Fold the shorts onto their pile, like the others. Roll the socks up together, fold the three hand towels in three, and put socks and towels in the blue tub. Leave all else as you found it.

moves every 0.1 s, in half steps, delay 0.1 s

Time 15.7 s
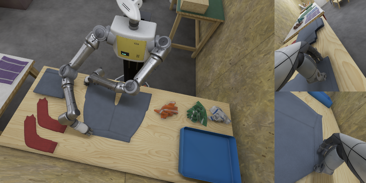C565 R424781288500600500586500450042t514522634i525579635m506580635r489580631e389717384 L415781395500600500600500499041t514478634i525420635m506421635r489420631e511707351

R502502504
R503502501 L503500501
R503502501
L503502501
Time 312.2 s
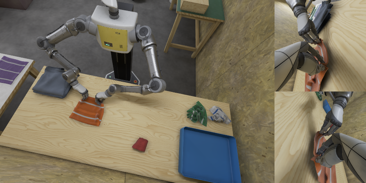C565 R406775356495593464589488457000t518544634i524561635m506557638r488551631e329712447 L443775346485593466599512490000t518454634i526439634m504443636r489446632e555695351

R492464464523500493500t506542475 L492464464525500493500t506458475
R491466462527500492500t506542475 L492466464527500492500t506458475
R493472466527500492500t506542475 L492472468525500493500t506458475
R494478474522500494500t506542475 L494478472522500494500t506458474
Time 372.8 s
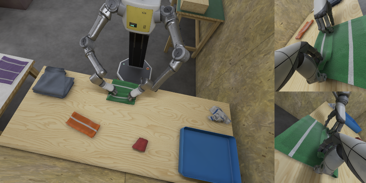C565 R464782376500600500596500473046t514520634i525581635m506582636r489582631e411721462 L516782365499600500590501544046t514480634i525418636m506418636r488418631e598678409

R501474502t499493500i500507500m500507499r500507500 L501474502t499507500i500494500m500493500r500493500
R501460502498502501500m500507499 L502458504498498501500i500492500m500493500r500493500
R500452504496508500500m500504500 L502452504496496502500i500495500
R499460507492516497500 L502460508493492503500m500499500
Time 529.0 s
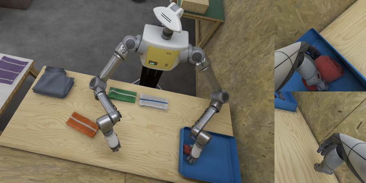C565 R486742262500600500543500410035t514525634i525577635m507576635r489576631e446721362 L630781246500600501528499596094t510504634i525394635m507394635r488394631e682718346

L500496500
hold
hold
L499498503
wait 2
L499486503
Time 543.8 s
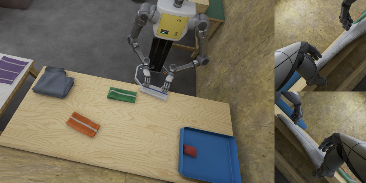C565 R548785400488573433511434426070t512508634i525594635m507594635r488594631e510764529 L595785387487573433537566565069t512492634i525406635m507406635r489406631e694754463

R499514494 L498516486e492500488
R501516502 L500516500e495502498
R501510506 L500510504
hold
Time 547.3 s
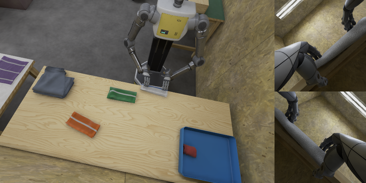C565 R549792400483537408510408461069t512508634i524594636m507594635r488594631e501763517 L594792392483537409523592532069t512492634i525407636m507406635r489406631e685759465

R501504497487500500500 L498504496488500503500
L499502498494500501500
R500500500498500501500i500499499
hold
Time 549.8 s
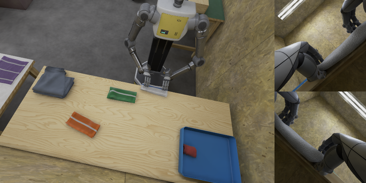C565 R550787398483538409509409460026t515527634i525571636m507569636r489568631e503764517 L593787390483538409522591534025t515472634i525430636m507431636r489432631e685758464

R501488502512500497500i500495500m500495500r500495500 L500488500512500497500t501495500i500506500m500506500r500505500e511496499
R500488500514500498500t501506500i500494500m500494500r500495500 L500488500514500498500m500505500r500505500e512496501
R502488499518500496500t501507499i500493499m500493499r500495500 L498488501519500498500t501495500i500505500m500506500r500505500e511498506
R502486499524500495500t501507499i500493499m500493499r500495500 L498486501524500495500t501495500i500506500m500506499r500506500
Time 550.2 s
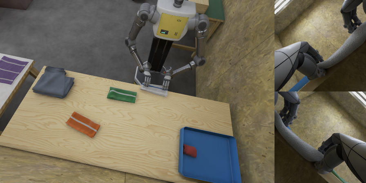C565 R550785398483548414507413451017t515531635i525565636m507564636r489562632e504764521 L593785390484547413524587543014t516467634i525436636m507437636r489438632e687757464

R500484500531500494500t501507499i500493499m500493499r500494500 L500484500531500494500t501495500i500506500m500507499r500506500
R500484500526500494500t500503500i499494500m500493499r500494500 L500486500529500495500t501494500i499506500m500507499r500506500
R501490502514500498500i499493500m500493499r500494500 Lt501493500i499507499m500507499r500506500
Rt501503499i499493499m499492499r500494499 Lt501492500i499508499m499508499
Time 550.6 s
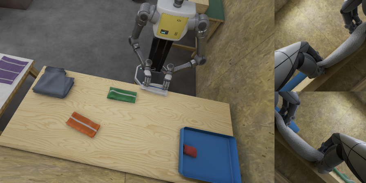C565 R550783398486564424504424435013t515530636i525560636m507559637r489556632e513765528 L593783390485564424527576559007t516464635i525441636m507442637r489445632e690757467

Ri500491498m499492499 Lt501495498m499504498
Rt503523494i498489496m499493496 Lt503477492i497513495m499510495
Rt505541485i495481491m499490493 Lt505460482i495521490m499515492r500501499
Rt508554473i493475485m499486490 Lt508448472i493528485m498519490
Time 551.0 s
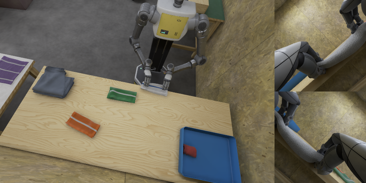C565 R550783398486564425504424435010t515530635i526556636m506556637r488552632e515765529 L593783390486564424527576559003t516463635i525444636m507443637r489448632e690758468

Rt507551474i492474486 Lt507450472
Rt507549475 Lt507451472
Rt507548475i493474486 Lt507452473
Rt507548475i492473486m501483491 Lt507452473
R499498503t507548475i492472486m501482491 L501496502502500499500t507452473
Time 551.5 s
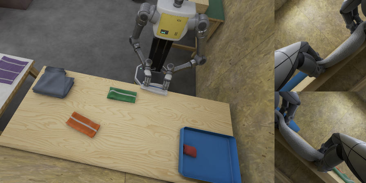C565 R550783398486564425504424435006t516535635i526557636m504558637r488553632e515765529 L593783390486564424527576559001t517460635i525443636m508443637r489448631e690758468

R499486503502500499500t507548475 L501484502504500498500t507452472
R499470503504500498500t507549474 L501468502504500498500t507453473
R500450500504500498500t507550474i492472485m500481490 L500450500505500497500t507453473
R500438496506500499500t507550474e522504496 L500438496505502497500t507453473e508492483
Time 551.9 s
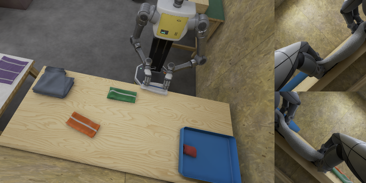C565 R550777398486566426504426433006t516534635i526556636m506558637r488553632e519766531 L593777390486566426528574561000t517460635i526443636m508443638r489448631e690757468

R499434489507502501500t507550474e505504478 L499434487506504495500t507453473e509486472
R499436483507502501500t507550474e493506461 L498436481506506495500t507453473e506486466
R499438478507500501500t507550474 L497438475506506495500t507453473e504486463
R501438478507500501500t507550474 L501438473505504496500t507453473e502484457
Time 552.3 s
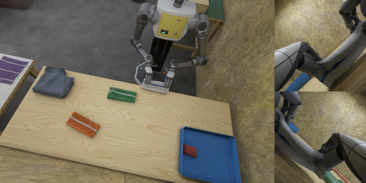C565 R550765395486569429504429430006t516534635i526556636m507558637r488554632e519766527 L592765387486570430532570564000t517460635i526444636m508443637r489448631e692755463

R500440476507500501500t507550474 L500438471505504496500t507453473e500480453
R501442473507500501500t507550473 L499440470505504497500t507453473e499478450
R500442471507502501500t507550473i492472485 L497442466507504497500t507453473e499474445
R499444470509504500500t507550473e497496419 L498444463507504497500t507453473e498470444
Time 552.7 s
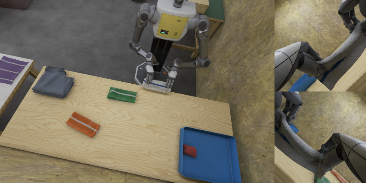C565 R550753390486573433504433426006t516534635i526556636m507557637r488554632e516767514 L592753380485573434535567566000t517460635i526444636m507443637r489448631e692751453

R499446465508504498500t507550473e492492413 L498448459507504497500t507453473e500466443
R500450462508504498500t507550473e499492414 L499452456507504497500t507453473e500464443
R499452461508506498500t507551473e495486410 L498452454506504499500t507453473e500462443
R499454461508506498500t507551473e482478405 L498454454506504499500t507453473e500460445
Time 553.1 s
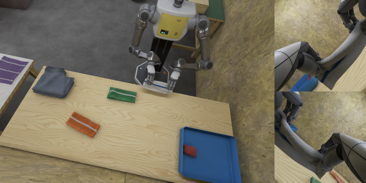C565 R550743382485577438501438422006t516534635i526555636m507557637r488553632e516766496 L592743371485577439539562568000t517460635i526444636m507444637r489448631e692744441

R498456459506504499500t507551473e489474410 L499456452505504497500t507453473
R499460461506504499500t507551473e504478425 L498460453505504497500t507453473
R501468469505504497500t507551473 L498466463505504497500t507453473
R501476479504502498500t507551473 L500476476t507453473
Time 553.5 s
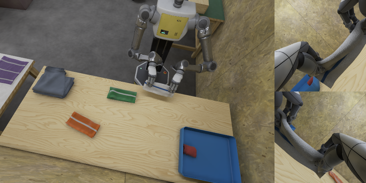C565 R550735373484580443498442419006t516534635i526555636m507557637r488553632e514761478 L591735361484580443542558570000t517460635i525444636m507444637r489448631e692736430

R498488492t507551473 L500488491t507453473
Rt508551473 L500494500500500500500t507453473
R497498504t508551473 Lt507453473
R499498503t508551473 Lt507453473
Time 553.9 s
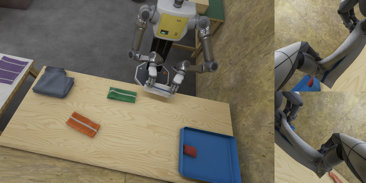C565 R550733371484581444497443418006t516534635i526555636m507557637r488553632e516760474 L592732359484581444542557570000t517460635i525444636m507444637r489448631e691733427

Rt507551473 Lt507453473
Rt507551473 Lt507453473
Rt508551473 Lt507453473
Rt508551473 Lt507453473
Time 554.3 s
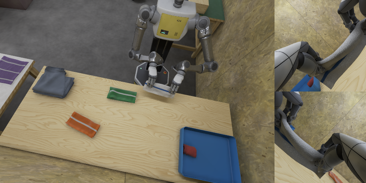C565 R550733371484581444497443418006t516534635i526555636m507557637r488553632e516760474 L592733358484581444542557570000t517460635i525444636m507444637r489448631e691733427

Rt508551473 Lt507453473
R500498500t508551473 L499498498t507453473
R504496489504502498500t507551473e498490477 L501496484504504498500t507453473
R506494475506504499500t508551473e495480456 L504494467505506497500t507453473
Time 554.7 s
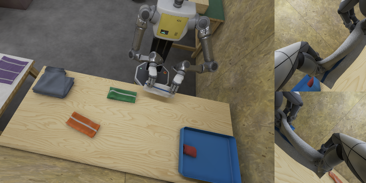C565 R550733370484581444497443418006t516534635i526555636m507557637r488553632e516760474 L591733358484581444543557570000t517460635i525444636m507444637r489448631e691733427

R510492460510508498500t508551473e494468436 L507492450508506498500t507453473
R514492449512510497500t508551473e496460425 L509492438510508498500t507453473
R515490447512508497500t508551473e497456422 L511490433511510495500t507453473
R515488447511508495500t508551473e496454427 L509488434511510495500t507453473
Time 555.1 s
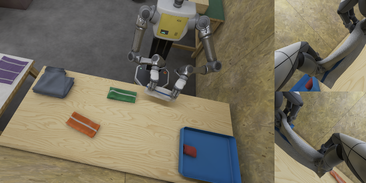C565 R552732361482585451491449415006t516534635i526555636m507557637r488553632e515754462 L593732346483585451548551572000t517460635i525444636m507444637r489448631e693725422

R514488449511510495500t508551473e503452430 L509488434510510498500t507453473
R511488453509510496500t508551473e512458441 L509488438510510498500t507453473
R511490462507506497500t508551473e513466456 L508490452508508498500t507453473
R508492474505504497500t508552473e507474468 L504492467504506498500t507453473
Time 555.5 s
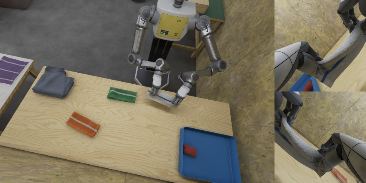C565 R556730349482589459484456412006t516533635i526555636m507556637r488553632e516743445 L595730332482589459554544572000t517460635i525444636m507444637r489448631e694712413

R502496490t508552473e503484483 L500494487502502499500t507453473
Rt508552473 Lt507453473
Rt508552473 L499496503t507453473
Rt508552473 Lt507453473
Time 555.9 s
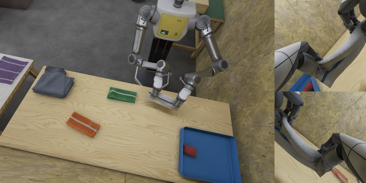C565 R556730348482590460483457411006t516533635i526555636m507557637r488553632e517741443 L595730330481590460555543572000t517460635i525444636m507444637r489448631e694710412

Rt508552473 Lt507453473
Rt508552472 Lt507453473
R496498502t508552472 L497500504t507453473
Rt508552472 Lt507453473
Rt508552472 Lt507453473
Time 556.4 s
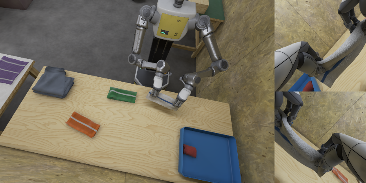C565 R556730348482590460483457411006t516533635i526555636m507557637r488553632e516741444 L595730330481590460555543572000t517460635i525444636m507444637r489448631e694710412

Rt508552472 Lt507453473
Rt508552472 Lt507453473
Rt508552472 Lt507453473
Rt508552472 Lt507453473 B502500501
Rt508552472 Lt507453473 B507501503
Rt508552472 Lt507453473 B514502507
Rt508552472 Lt507453473 B520503510
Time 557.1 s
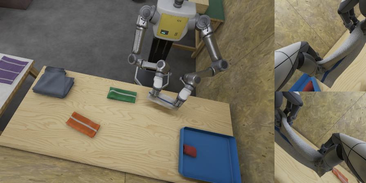C565 R557729347482590460483457411006t516533635i526555636m507557637r488553632e517741442 L596730329482590460555543572000t517460635i525444636m507444637r489448631e694710412

Rt508552472 Lt507453473 B527504513
Rt508552472 Lt507453473 B533505515
Rt508552472 Lt507453473 B538506518
Rt508552472 Lt507453473 B542507520
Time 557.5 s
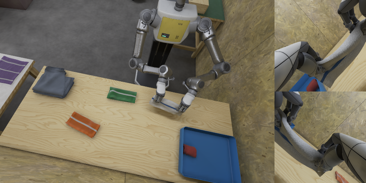C565 R563730334484590459487457411006t516533635i526555636m507557637r488553632e519741428 L603730318483590460552543574000t517460635i525444636m507444637r489448631e698710404

Rt508552472 Lt507453473 B546508522
Rt508552472 Lt507453473 B549509524
Rt508552472 Lt507453473 B551509525
Rt508552472 Lt507452473 B553509526
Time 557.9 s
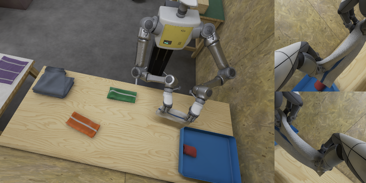C565 R575730313486590458492457410006t516533635i526555636m507557637r488553632e526741404 L616730299486590458547543577000t517460635i525444636m507444637r489448631e706710392

Rt508552472 Lt507452473 B555509526
Rt508552473 Lt507452473 B555509526
Rt508552473 Lt507453473 B554509526
Rt508552473 Lt507453473 B552509525
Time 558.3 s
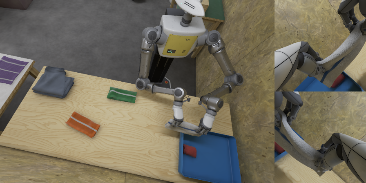C565 R594730285490590457500457410006t516533635i526555636m506557637r488553632e539741369 L636730275489590458540543581000t517460635i526444636m507444637r489448631e719710374

Rt508552473i492472485 Lt507453473 B550509524
Rt508552473m499481490 Lt507452473 B546508523
Rt508551473 Lt507452473 B542507521
Rt508552473i492472485m499481490 Lt507453473 B538506518
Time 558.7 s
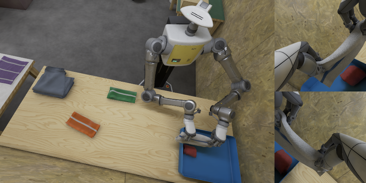C565 R610730267493590457506457410006t516534635i525555636m506557637r488553632e547741350 L652730260492590457535543583000t517460635i526444636m507444637r489448631e727710365

Rt508552473 Lt507453473 B533505516
Rt508552473 Lt507453473 B527504513
Rt508552473 Lt507453473 B521503510
Rt508552473 Lt507453473 B515503507
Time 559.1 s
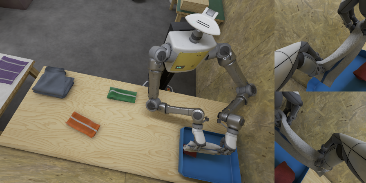C565 R622730253495590457510457410006t516534636i526555636m506557637r488553632e556741334 L665730248494590457531543585000t517460635i526444636m507444637r489448631e734710357

Rt508552473 Lt507453473 B509502505
Rt508552473 Lt507453473
Rt508552473 Lt507453473
Rt508552473 Lt507453473
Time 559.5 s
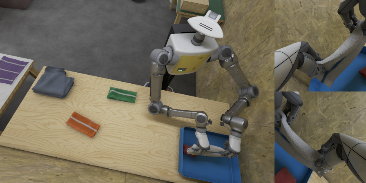C565 R626730250495590456511457410006t516534636i526555636m506557637r488553632e559741329 L669730245495590457530543585000t517460635i526444636m507444637r489448631e737710355

Rt508552473 Lt507453473
Rt508552473 Lt507453473
Rt508552473 Lt507453473
Rt508552473 Lt507453473
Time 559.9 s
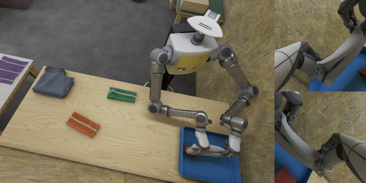C565 R626730250495590456511457410006t516534636i526555636m506557637r488553632e558741329 L669730245495590457530543585000t517460635i526444636m507444637r489448631e737710355

Rt508552473 Lt507453473
Rt508552473 Lt507453473
Rt508552473 Lt507453473
R498498501t508552473 Lt507453473
R507500497t508552473e498488486 L507500497t507453473
R519502489t508552473e497474475 L519500489t507453473
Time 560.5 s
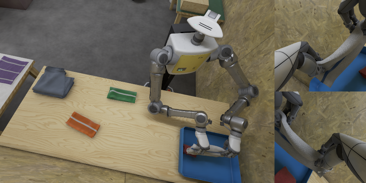C565 R626730250495590456511457410006t516534636i526555636m506557637r488553632e558741329 L669730245495590456530543585000t517460635i526444636m507444637r489448631e737710355

R533504480500500500500t508552473e512472474 L532502478500502500500t507453473
R544506475t508552473e522468472 L542506471t507453473
R549506473500502500500t508552473e523460465 L549508468t507453473
R548506471t508552473e524454462 L549506468499502498500t507453473
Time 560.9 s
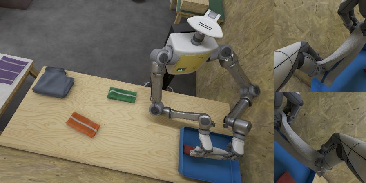C565 R634731245495590456511457410006t516534636i526555636m506557637r488553632e562734321 L677732240494590457531543585000t517460635i526444636m507444637r489448631e739707355

R546506472t508552473e526454466 L547504469t507453473
R546506472t508552473e535462475 L547504469t507453473
R546504472499500498500t508552473e545470483 L547504469500502500500t507453473
R546506472t508552473e550474490 L547506469t507453473
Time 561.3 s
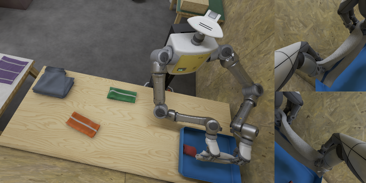C565 R645733238494590457509457410006t516534636i526555636m506557637r488553632e569726316 L687733232494590457532543585000t517460635i526444636m507444637r489448631e740702354

R540504477500500500500t508552473e546478494 L539504475t507453473
R528502485500500500500t508552473e533482495 L527502483t507453473
R513500494t508552473 L514500491499500498500t507453473
Rt508552473 L502496499t507453473
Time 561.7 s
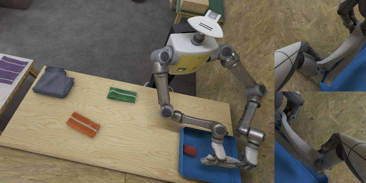C565 R652735233493590457508457410006t516534636i526555636m506557637r488553632e575723316 L695735227494590457533543584000t517460635i526444636m507444637r489448631e740700352

Rt508552473 Lt507453473
Rt508552473 Lt507453473
Rt508552473 Lt507453473
Rt508552473 Lt507453473
